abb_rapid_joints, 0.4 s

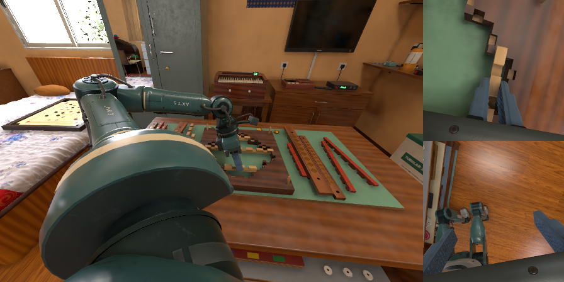R joints -7 130 35 98 -45 103 -151, 350 -329 1142, 0 0 -100, 0 -100 0, 110. L joints 68 109 -75 124 -72 64 -16, 311 401 857, 22 -31 -93, -47 -86 18, 13. Torso joints 285. Base. Head 66 35. Camera 65 80 1230, 34 75 -57, 91 -41 0
T_ROB_R: MoveAbsJ [-6.9,130.4,34.7,98.4,-45.2,103.5,-150.7], vmax, fine, tool0;
T_ROB_R: g_MoveTo 110.0;
T_ROB_L: MoveAbsJ [67.9,109.0,-75.2,124.2,-72.3,64.0,-15.8], vmax, fine, tool0;
T_ROB_L: g_MoveTo 13.1;
Set_torso [284.8];
Set_base [0.0,0.0,0.0];
Set_head [65.8,34.8];

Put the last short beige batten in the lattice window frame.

T_ROB_L: MoveAbsJ [67.3,110.4,-76.1,127.0,-76.3,60.4,-15.7], vmax, fine, tool0;
T_ROB_L: g_MoveTo 7.1;
Set_base [0.1,0.0,0.0];
